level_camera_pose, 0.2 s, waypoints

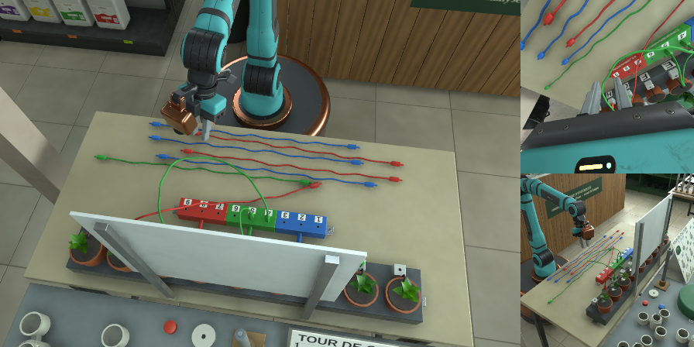R -169 821 576, -17 95 -27, 84 0 -54, 25. Camera 1023, -2 87 48, 100 2 0
R458705394483595473584500446025

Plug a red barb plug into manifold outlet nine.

R479712396493600493573500431025
